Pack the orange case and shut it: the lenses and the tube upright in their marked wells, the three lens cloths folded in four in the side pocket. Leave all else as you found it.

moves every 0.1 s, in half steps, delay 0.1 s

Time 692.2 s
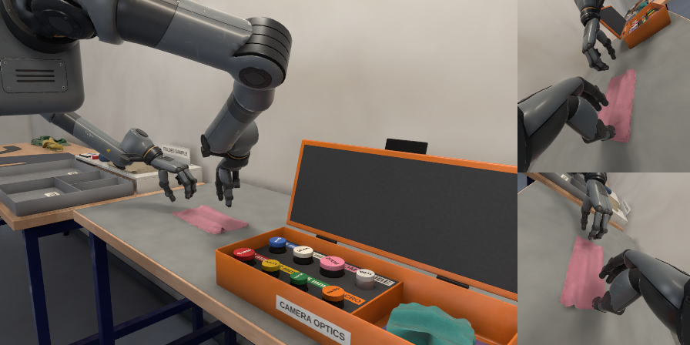C512 R483575524499600502467498594040t517519624i526575625m506575624r487540566e504482427 L443583552525597494410526535041t517482623i526425625m506425625r487460567e336499553

R504466576498472501500 L494472499509524506500
R490472573498474501500 L493472497509524506500
R476476570500478500500 L493474497512522507500
R462482567498482501500 L496474498510522505500
R453486564498488501500e462508563 L497472499508522505500
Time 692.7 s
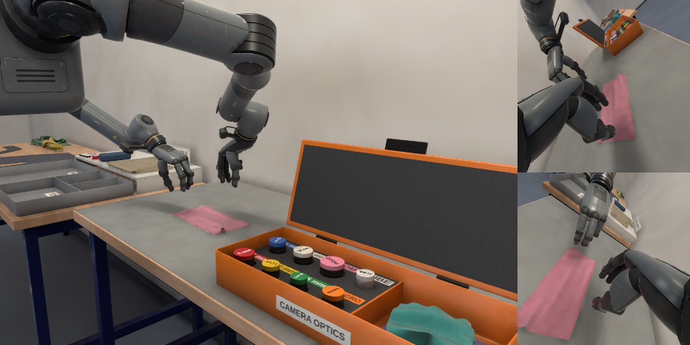C512 R481568544498600500446499584040t517519624i526575625m506575624r487540566e497485446 L441576552519598499419516556041t517482623i526425625m506425625r487460567e339490558

R447488562500492500500e461502561 L497472499508522505500
R445490559500492500500e456506557 L501472497509522503500
R447490558500492500500e450508558 L500472496509520503500
R454492551500492500500e449508550 L500474496508518502500
R463492543500494500500e453504542 L501478497506514501500
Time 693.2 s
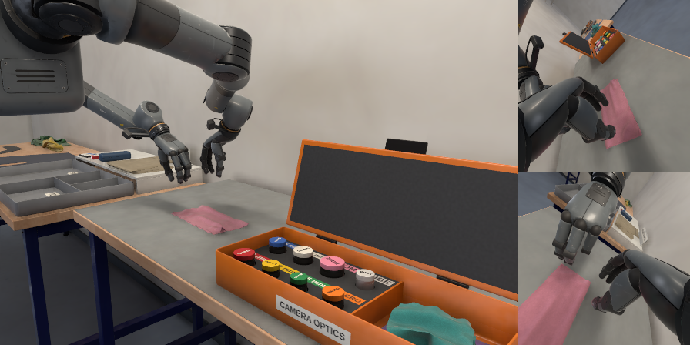C512 R467565560497600499439499579040t517519624i526575625m506575624r487540566e484487461 L441569552516599503431509571041t517482623i526425625m506425625r487460567e342484560

R471492533500496500500 L502482499503512501500
R481494522 L502488499503508501500
R489498509 L502494499503504501500
R497500502
hold
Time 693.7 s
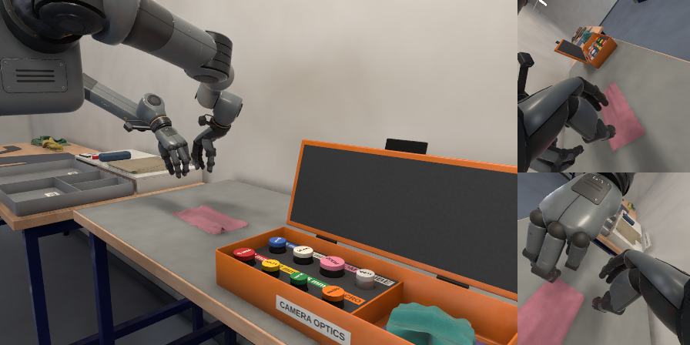C512 R461563567497600498437499577040t517519624i526575625m506575624r487540566e478487467 L441565552516599505437506577041t517482623i526425625m506425625r487460567e343482560

hold
hold
R500510500e500508500 L500508500e497516499
R502524499e500524500 L499524498e497530499
R502540499500498500500e498538501 L499540498e500540500
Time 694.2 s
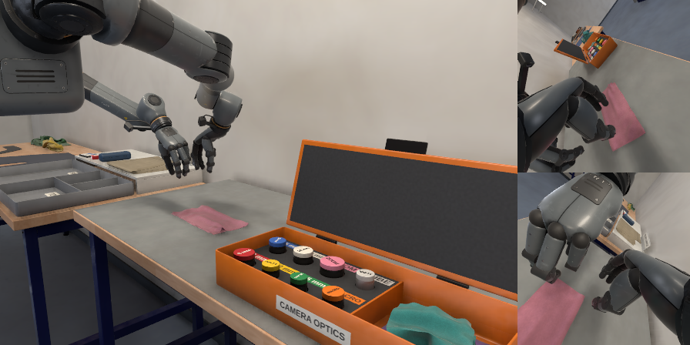C512 R461565566497600498437499577040t517519624i526575625m506575624r487540566e478489467 L441567552516599505436506577041t517482623i526425625m506425625r487460567e342485560

R500550500e497548502 L500550500e502548499
R500554500e494552502 L500554500e502552499
R500546500e497544499 L500546500e502546499
R500538500e500538500 L500538500e500538500
R500538500e500540500 L499538498e501540502
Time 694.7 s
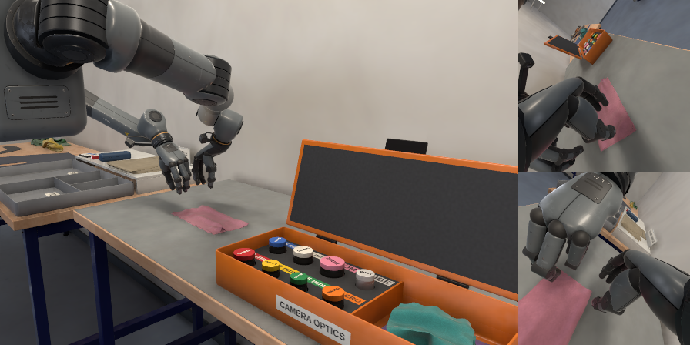C512 R461578566497600498436499577040t517519624i526575625m506575624r487540566e477502467 L441579552516599505436506577041t517482623i526425625m506425625r487460567e343498560

R500538500e502540499 L499538498e500540500
R498528501e508534497 L500530500e498534501
R500512500 Le498518501
hold
hold
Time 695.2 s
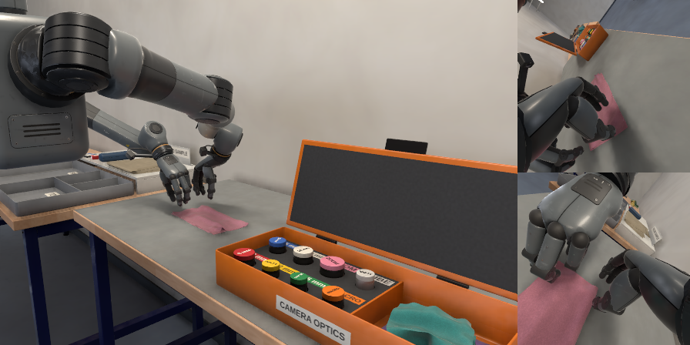C512 R461585567496600498436499577040t517519624i526575625m506575624r487540566e478508467 L441587552516599505436506577041t517482623i526425625m506425625r487460567e342504560

hold
hold
R500506500 L502504499
R497508499 L502508499
R495510496 L502510499
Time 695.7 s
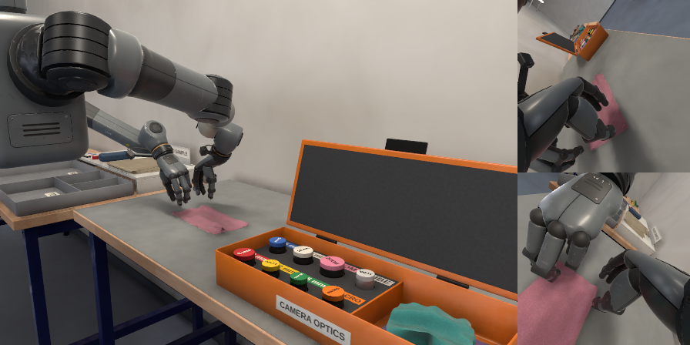C512 R461585566497600498436499577040t517519624i526575625m506575624r487540566e478508467 L441587552516599505436506577041t517482623i526425625m506425625r487460567e343505560

R494512494 L502512499
R494518494 L503518498
R495522496 L503520498
R496522498 L503522501
R497522499 L503520501
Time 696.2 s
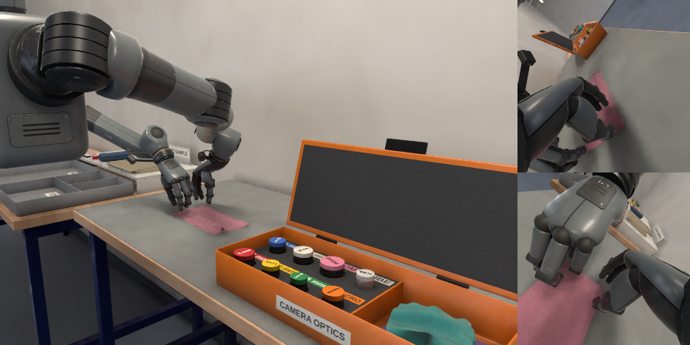C512 R460590565497600498436499577040t517519624i526575625m506575624r487540566e477511467 L442591551516599505436506577041t517482623i526425625m506425625r487460567e344508560

R497520499 L500518500
R499516498 L500514500
R500512500 L499512498
R500508500 L501508497
hold
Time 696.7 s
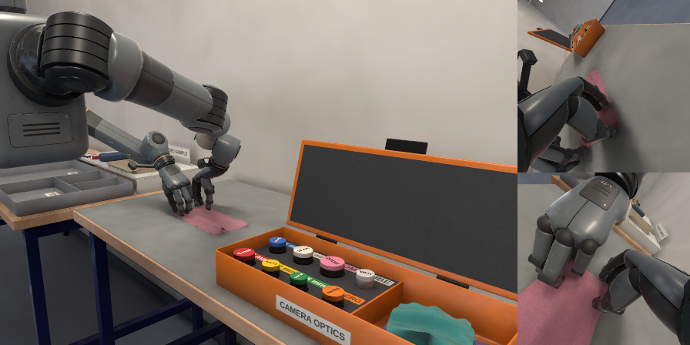C512 R459594565497600498436499577040t517519624i526575625m506575624r487540566e474514467 L442595551516599505436506577041t517482623i526425625m506425625r487460567e345510560

L500504500
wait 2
R501502502 Lt501499501
R501504502
R500504500
hold
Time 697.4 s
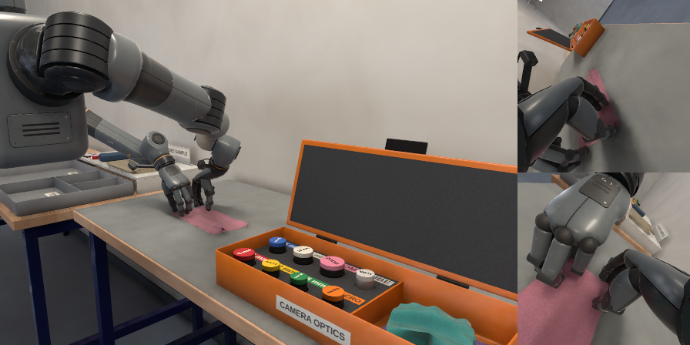C512 R459594565497600498436499577040t517519624i526575625m506575624r487540566e474514468 L442595551516599506436506577041t517482624i526425625m506425625r487460567e345509560

Lt501499500
hold
hold
hold
Lt501499499
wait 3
R503504498t500503500i500497500m500498500 L501504497t500497500i500504500m500503500
R504504495t500506500i500495500m500495500 L504504495t500496501i499506500m500505500
R506504494 L506504494i499506500m500505500
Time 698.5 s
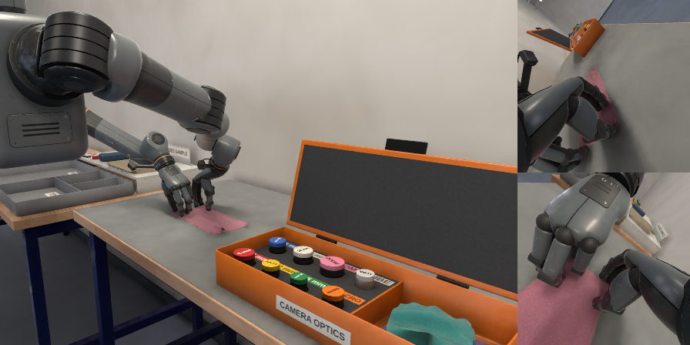C512 R460594565497600498436499577036t517521624i526573625m506573624r487540566e474514467 L442595551516599506436506577038t516482623i526428625m506427625r487460567e345509560

R504504495t500505500i500495500m500495500 L506504494t501495500i499506500m500505500
R505504497t500505500i500495500m500495500 L506506494t501493500i499507500m500505500
R505504497t500505500i500495500m500495500 L506506494i499507500m500505500
R504504495t500505500i500495500m500495500 L506506491t501492499i499507499m500505500
R504506495t500505500i500495500m500495500 L506506491t501490499i499507499m500505500
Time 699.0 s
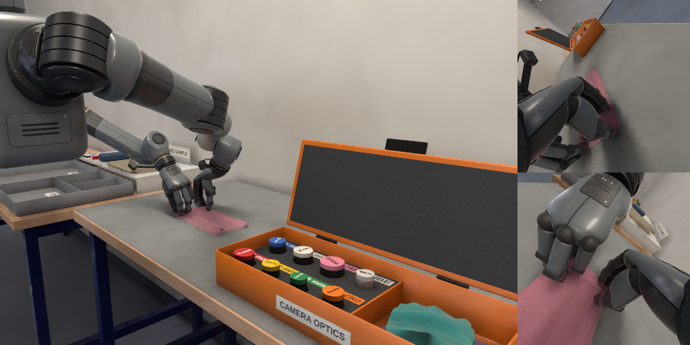C512 R460594564497600498436499577023t516526624i525565625m506566624r487540566e476514466 L443595550516599506436505577031t516483624i525438625m506435625r487460567e346509560

R506506494t500506500i500495500m500495500 L507506493t501490499i499506500m500505500
R506506494t500506500i500495500m500495500 L507506493i500505500m500505500
R504506495t500506500i500495500m500495500 L506504494t501491500i500505500m500505500
R504506495t500506500i500495500m500495500 L506504494i499506500m500505500
R506506494t500507500i499495500m500494500 L507504493t501491500m500505500
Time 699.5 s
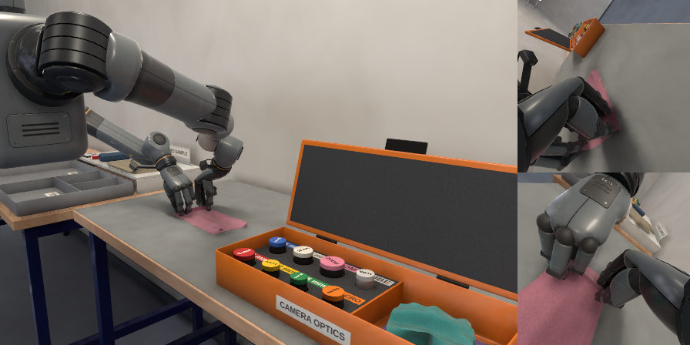C512 R461594562497600499436499577009t516533624i524558625m506559625r487540566e478514465 L444595549516599506436506577016t516477624i524446625m506443625r487460567e347510560

R506506494t500507500i499494500m500494500 L506506491t501490499i499506499m500506500
R506506494t500508499i499494500m500494499 L505506492t501490499m500506500
R506506494t500508499i499494499m500498499 L505506492t501489499m500506500
Rt501509499m500497499 Lt502490499m500505499
Rt501509497m500494497 Lt502490499
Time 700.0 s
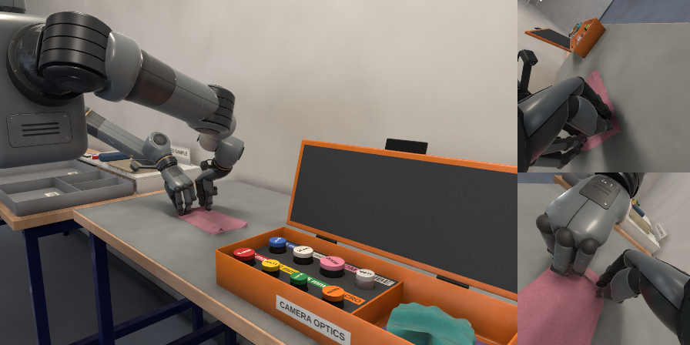C512 R462594562497600499436499577001t516538625i524553626m506558626r487540566e479513463 L445595548516599506436506577001t515469624i524452624m506451625r487460567e347510560

Rt501513496i499493498m500491497r500500498 Lt502490499
Rt502516494i499490497m500489496r500500497 Lt501491499m500501500
Lt501492499
Rt502521493i499489496m500489495r500500497 Lt501491499
Rt503523492i499489496m500489495r500500497 Lt501491499
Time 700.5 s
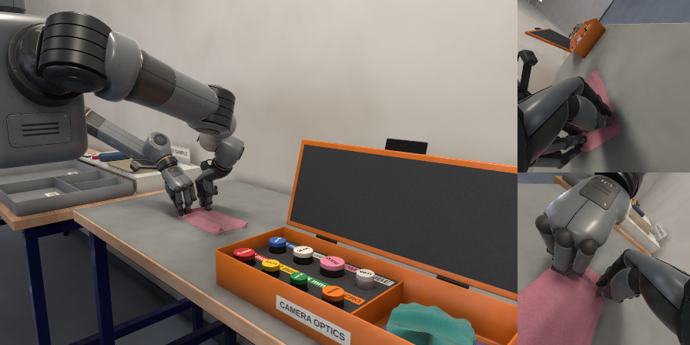C512 R462594562497600499436499577000t516538625i524552625m506555626r487540563e479514463 L445595548516599506436506577000t515463625i524451624m506452625r487460567e347510560

R505506497 L503504498t501490499
Ri499488495m500488494r500500497 Lt502490497i500504499m500503499
L502502499t503484494i499507497m500506497r500500498
Rr500501497 Lt504478491i499511496m500509495r500500497
Lt503480492
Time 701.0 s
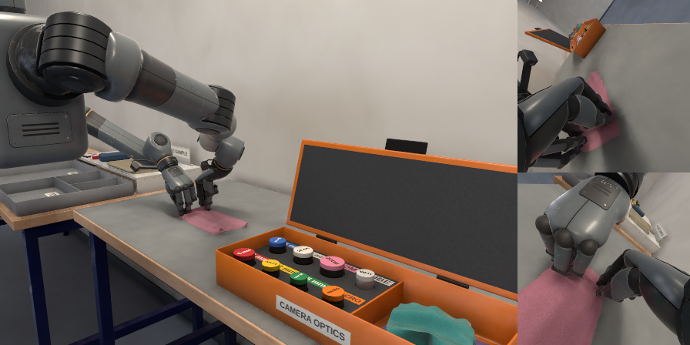C512 R462594562496600499436499577000t516539625i524554626m506555626r487540559e479514463 L445595548516599505436506577000t516459624i524451624m506453625r487460566e348510560

Lt502485495i499508497m500505497r500500497
Rr500501499 Lt502490497i500506498m500503498r500500497
R505504497 L502500499
R505500497r500501499 L502496499r500500497
R504494495r500501499 L501492497
R504488495 L501486497501500502500r500499497
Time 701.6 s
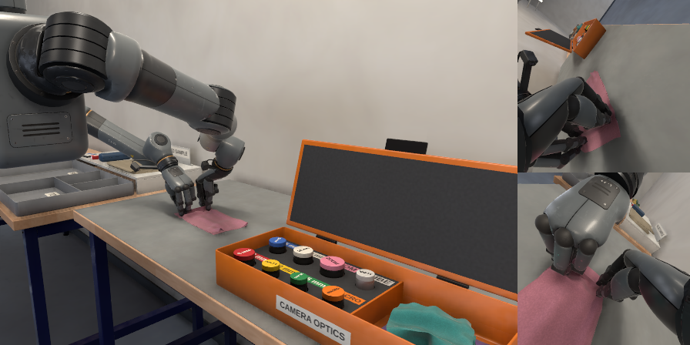C512 R463594561497600499436499577000t516539625i524554626m506554625r487542557e480513463 L445595547516599505436506577000t516459624i524451625m506453624r487460560e347510560

R501480494m500490495 L502480496
R500476493e517478494 L503476493t502487496i499507498m500504498
R501474494 L503474493503500501500t502486495i499508497m500505497r500499499
R501472494499500498500 L501472494t501498499i500501499m500497500r500499499
R503474493 L503472493501500502500i500498500m500496500r500500503
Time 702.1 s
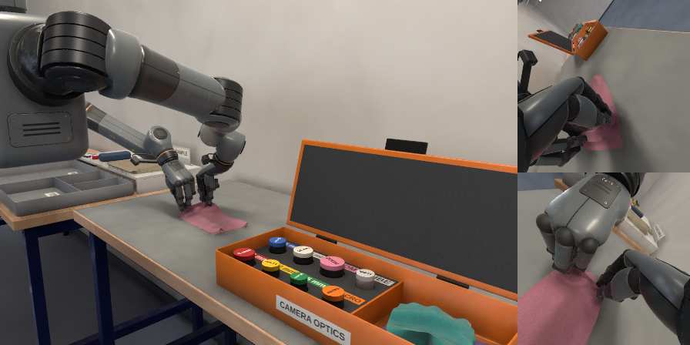C512 R463588560497600498436499577000t515539625i524553626m506553625r486543556e485508461 L446589546515599507436504577000t516459624i524450625m506453624r487459558e347505561

R501474494 L503474493501500502500r500501506
R502474496 L501476494501500502500i500498500r500501507
R502478496 L501478494501500502500t501496499
R502484496 L501484494501500502500r500500503
R501488497 L501488497
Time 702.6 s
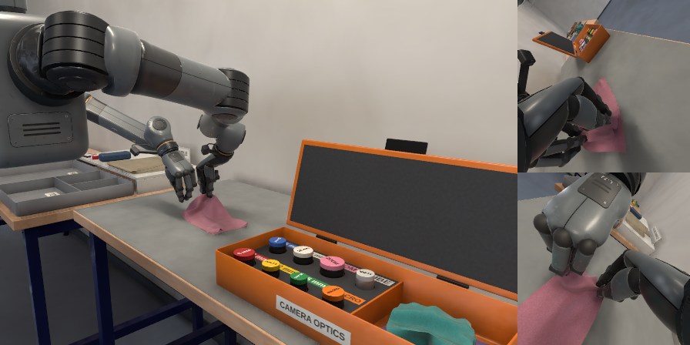C512 R464582559498600498436500577000t515539625i524553626m506553625r486543556e488505459 L446582544514599508436503577000t515461624i524451624m506449624r487459564e347501562

R499492498 L502494499t501497499i500497500
L500498500i500497500r500500501
Li500497500
hold
Lt501496499i500497500
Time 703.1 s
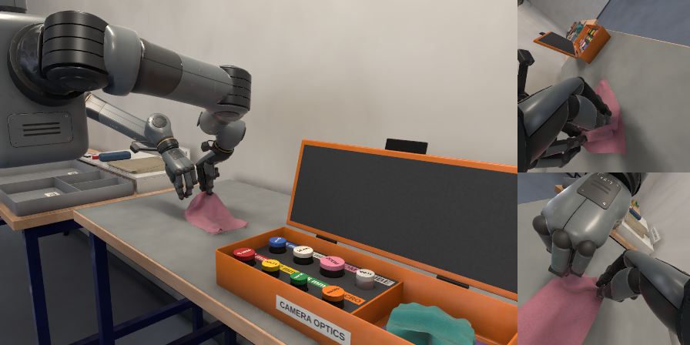C512 R464580558498600498436500577000t515539625i524553626m506553625r486543556e488504459 L446581544513599508436502577000t515461624i524451624m506450625r487459565e347501562

Li500497500
Li500497500
Li500497500
Lt501497499i500497500
Li500497500
Li500497500
Li500497500
Lt501496499i500497500m500501500r500500499
Li500497500
Li500497500
Lt501497499i500497500
Li500497500
Li500497500
Li500497500
Lt501496499i500497500
Li500497500
Li500497500
Li500497500
Li500497500
Lt501497499i500496500
Li500496500
Li500496500
Lt501496499i500497500
Li500497500
Li500497500r500500499
Li500497500
Li500497500
Li500497500
Lt501497499i500497500
Li500496500
Li500496500
Lt501496499i500497500
Li500497500
Li500497500
Li500497500
Li500497500
Li500496500
Li500496500
Li500496500
Li500497500
Li500497500
Li500497500
Li500497500
Li500497500
Lt500497499i500497500
Li500496500
Li500496500
Lt501497499i500497500
Lt501498499i501493502m500499500
R500504500 L498500501t501505500i501489501m500492500r500500501
R497508499 L496500505498500501500t500517500i502478501m500481500r500500502
R496512500498500501500 L491502508494500502500t500522500i502478499m500478500
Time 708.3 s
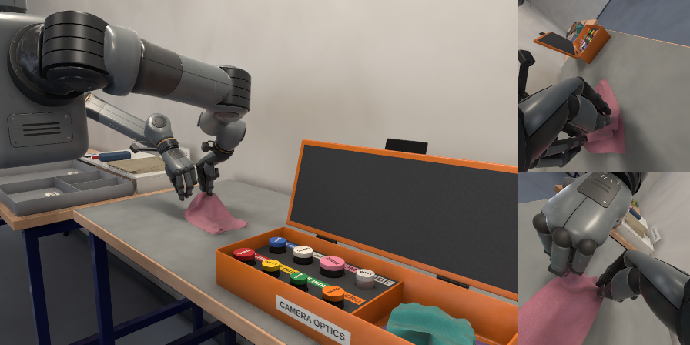C512 R464581558498600498436500577000t515539625i524553626m506553625r486543556e488504459 L446581545513599508436502577001t516463623i524444626m506446624r487460565e347501562

R494516502 L489504509491502501500m500483500
R492522503 L487504513491502501500t501509500i501492499
R491524504498500501500 L485504514491500501500t501503500
R493524504 L485506514490500499500
R494524506499500503500 L487508513490500499500
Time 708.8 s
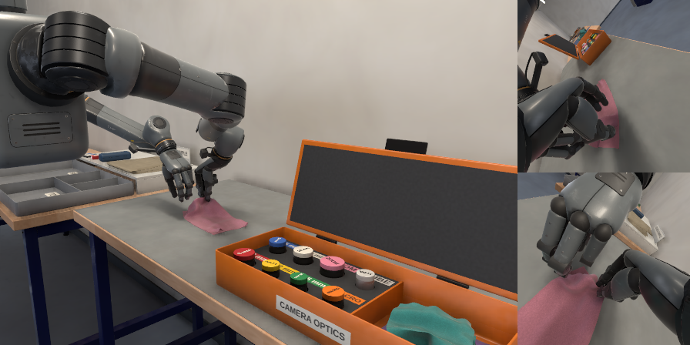C512 R462587559496600496436500577000t515539625i524553626m506553625r486543556e484508461 L442582548513599499437509577042t516483623i526424625m506425624r487459566e344503561

R498524508 L489512512490500499500t500499500
R499522510499500503500 L489514509490500499500t501499500i500501500
R499518510498500504500 L491514508490500499500
R500516507 L493512507493502500500
R499512506 L494508506494500499500
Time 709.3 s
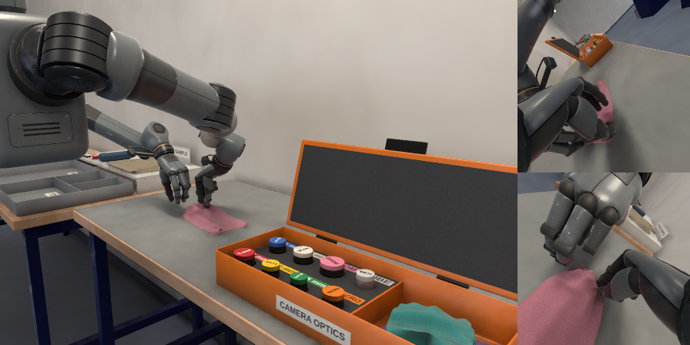C512 R461592561493600495436500577000t515539625i524553626m506553625r486543556e478513465 L439586550513599490437516576041t517482623i526425625m506425624r487459566e344507560

R499508503 L497504502
L498504501
hold
hold
hold
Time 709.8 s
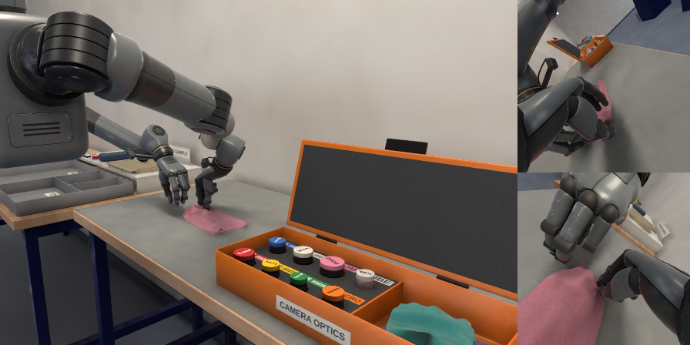C512 R461594562493600495436500577000t515539625i524553626m506553625r486543556e477514465 L439587551514598489437517576041t517482623i526425625m506425624r487459566e343508560

L502500499501502497500
L506500501502502492500
L508500502501500487500
L511500502504500483500
L512502504504500481500
L516502506504500476500
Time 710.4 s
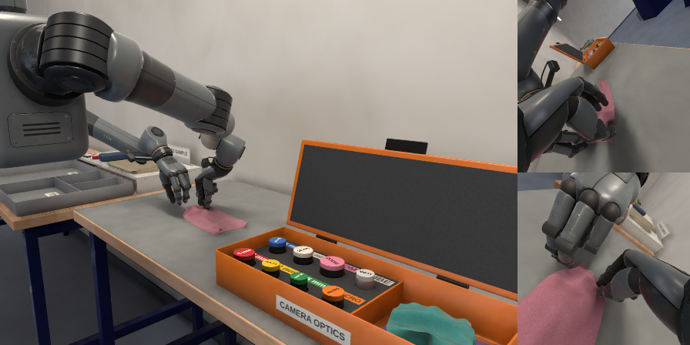C512 R461593562494600495436500577000t515539625i524553626m506553625r486543556e477514465 L441587551524597491440522577041t517482623i526425625m506425624r487459566e341511558

L516502506504498473500
L516502506505498475500
L514502503505500478500
L514502503504500481500
L509502503502500485500
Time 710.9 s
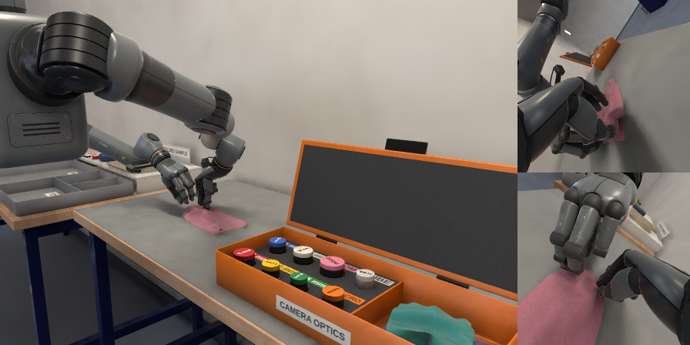C512 R461593562494600495436500577000t515539625i524553626m506553625r486543556e477514465 L446587553544590494445532577041t517482623i526425625m506425624r487459566e338517555

L506502501502500489500
hold
L502500499
hold
hold
L503502501
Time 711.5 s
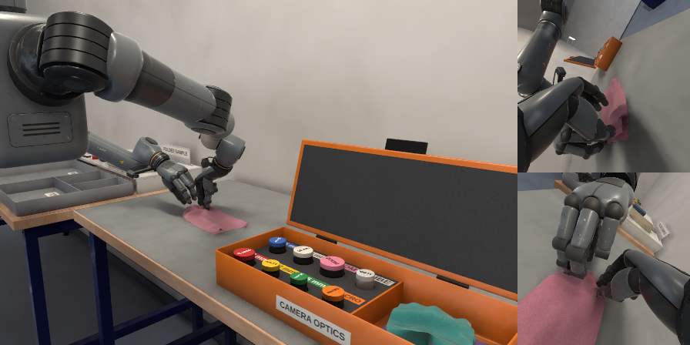C512 R461593562494600495436500577000t515539625i524553626m506553625r486543556e477514465 L448587553550586496447534578041t517482623i526425625m506425624r487459566e337519554

L503506501
L503512501
L502514499
L502516499
L500516500
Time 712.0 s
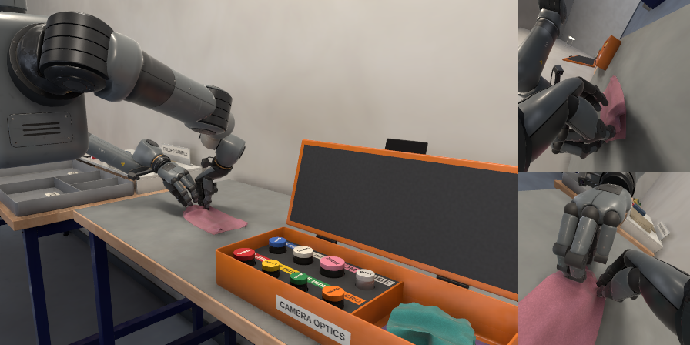C512 R461593562494600495436500577000t515539625i524553626m506553625r486543556e477514465 L448590553550586496447534578041t517482623i526425625m506425624r487459566e338521553

L500514500
L500510500
hold
hold
hold
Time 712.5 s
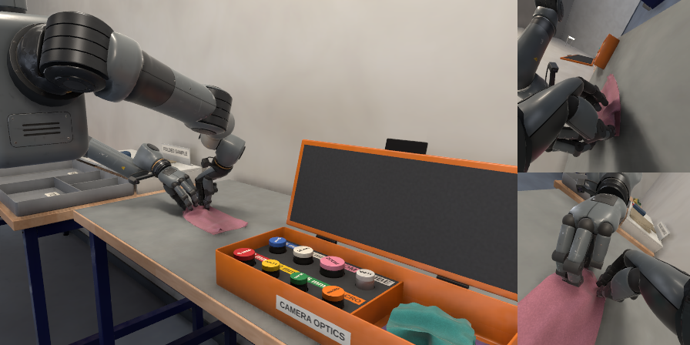C512 R461593562494600495436500577000t515539625i524553626m506553625r486543556e477514465 L448593553550587496447534578041t517482623i526425625m506425624r487459566e339523553

hold
L500502500
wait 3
L499502498
Lt500499500
hold
L502502499
hold
hold
L499502498498500501500
L497502495
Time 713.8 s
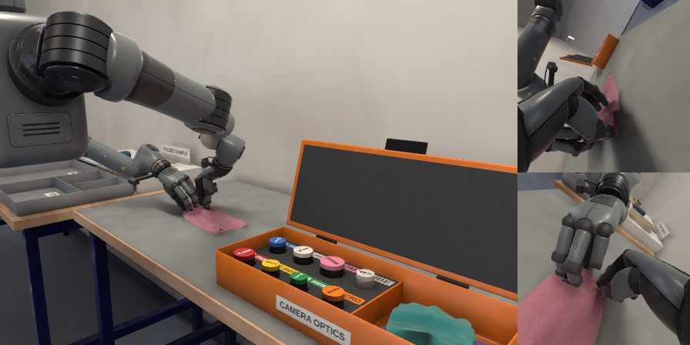C512 R461593562494600495436500577000t515539625i524553626m506553625r486543556e477514465 L448593553550587496447534578040t516482623i526425625m506425624r487459566e339523553

L494502494498500504500t501500501
L493502493497500507500
L489502490495500508500
L488502489497500509500t503501500
L486502490495500510500
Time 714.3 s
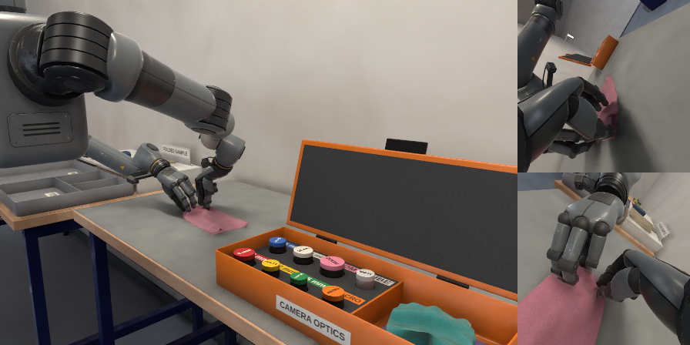C512 R461593562494600495436500577000t515539625i524553626m506553625r486543556e477514465 L446593551546589494446533577039t515480624i526425625m506425624r487459566e339521554

L486502490495500510500t504502500
L488502489495500508500
L492502491497500507500
L493502493497500507500
L494502494t503502500
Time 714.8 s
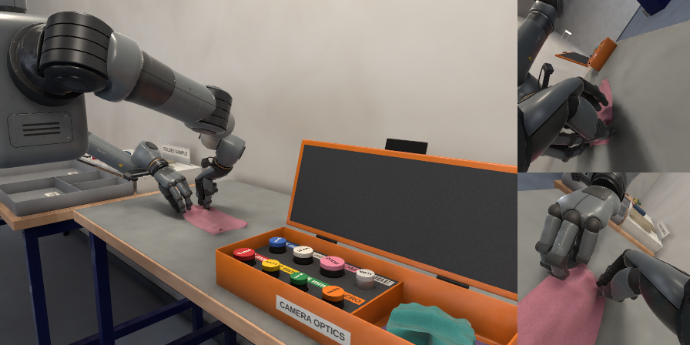C512 R461593562494600495436500577000t515539625i524553626m506553625r486543556e477514465 L443593549539592491443531576039t516481624i526425625m506425624r487459566e338518555

hold
Lt503503500
hold
Lt503503501
hold
L498500501
R501498502498502501500 L498498501
R501494502 L498492501
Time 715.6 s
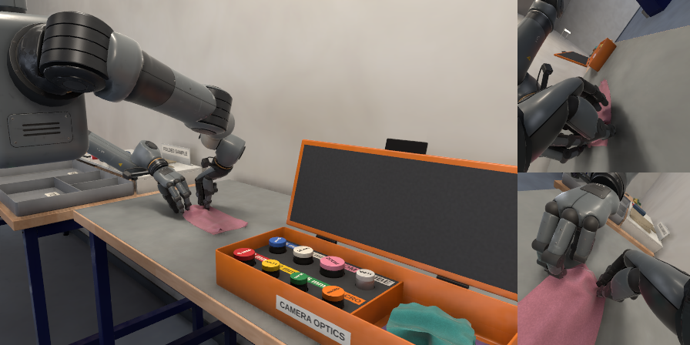C512 R461593562493600495436500577000t515539625i524553626m506553625r486543556e477514465 L443593548537592491443531576040t518481624i526425625m506425624r487459566e338517555

R501490502500502500500 L498488501t500502500
R504488502 L500482500t498500500
R504486502500502500500e506486498 L500480500t497498499
R505486504500506500500e507486500 L503480505499504503500
R509490506500508500500e504490500 L505484508499508506500
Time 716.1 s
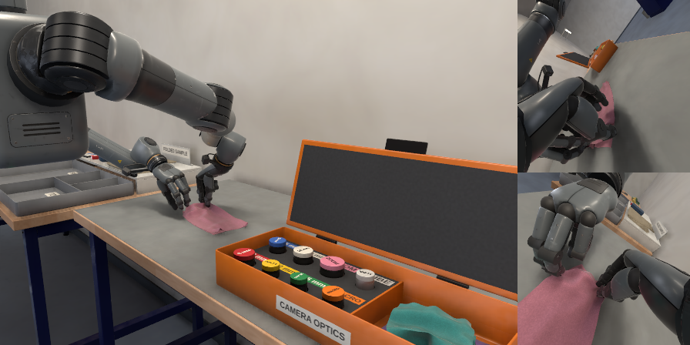C512 R462591562493600495438500578000t515539625i524553626m506553625r486543556e478512465 L442590549537592491443531576042t518483624i526425625m506425624r487459566e337516555

R512494511500510500500 L512486511497512507500
R515498512500512500500 L515490512497514509500
R514502510500512500500 L518494513497516509500
R514506510500512500500 L516496511498516508500
R511510510502510499500 L513498509498512508500
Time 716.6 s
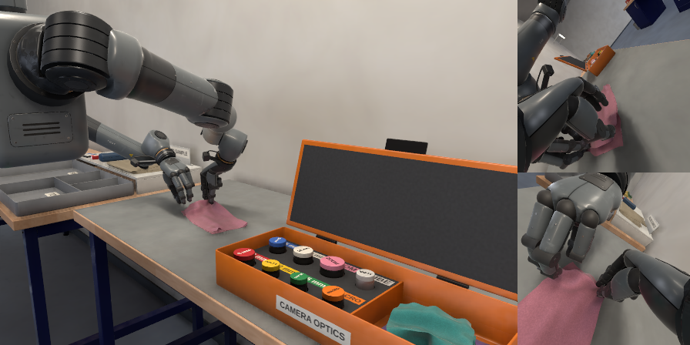C512 R465590565493600495446500584000t515539625i524553626m506553625r486543556e477511466 L445587552529594484451529582040t517481623i526425625m506425624r487459566e348514559

R507510507502508499500 L510496505500508507500
R505508504500506500500 L507498503499506506500
R502506503 L504498502499504503500
hold
hold
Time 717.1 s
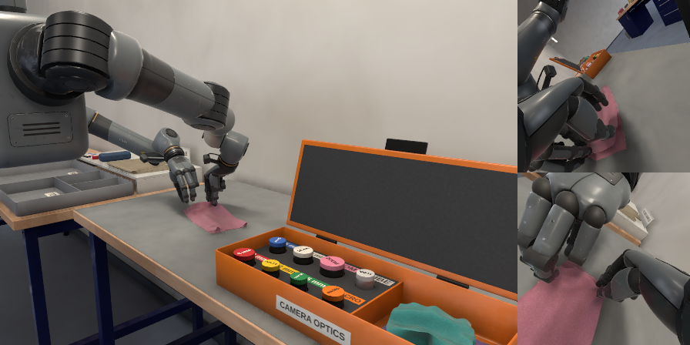C512 R467592567492600496451500587000t515539625i524553626m506553625r486543556e475512467 L447586553524595481455528585040t517481623i526425625m506425624r487459566e353514559

L500500500
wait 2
R500500500499502503500 L506502501501500497500
R500500500498502504500 L513502501502500496500
R500500500497500507500 L520504501503498493500
R500500500495500508500 L524504504505496492500
